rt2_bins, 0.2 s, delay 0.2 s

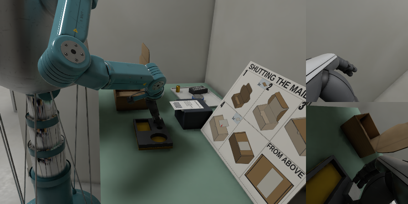R 194 -417 38, 20 -20 -96, 71 70 0, 39, tips 15 20 124, 20 75 125, 4 74 125. L 350 193 228, 31 -93 18, -94 -34 -11, 96, tips 15 12 123, 21 -106 124, 4 -106 125. Base. Camera -529 -870 476, 77 50 -40, 56 -83 4

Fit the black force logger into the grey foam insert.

0 127 130 145 128 128 128 143 128 127 128 128 126 128 128 130 128 128 128 128 128 128 128 0 128 128 128 128 128 128 128 128 128 128 128 128
